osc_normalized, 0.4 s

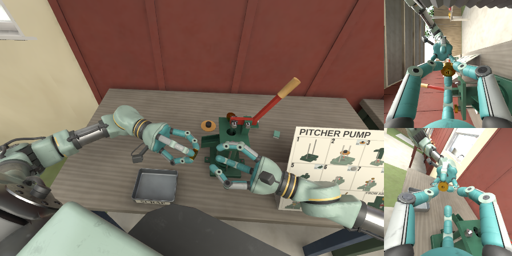R 370 90 252, 2 100 -4, 100 -2 7, 43, tips 0 -30 146, 26 15 147, -26 15 146. L 361 169 240, -6 -100 -5, -49 7 -87, 24, tips 0 20 146, 17 -9 146, -18 -10 146. Base. Head 26 48. Camera 96 36 674, 60 29 -75, 44 -90 0

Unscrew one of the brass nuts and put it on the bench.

[-0.022, 0.024, -0.003, 0.025, 0.055, 0.020, 0.39, 0.000, 0.000, 0.000, 0.000, 0.000, 0.000, 0.000, 0.000, 0.000, 0.014, 0.021, 0.033, -0.023, 0.013, 0.056, 0.87, 0.000, 0.000, 0.000, 0.000, 0.000, 0.000, 0.000, 0.000, 0.000, 0.000, 0.000, 0.000, 0.000, 0.000]
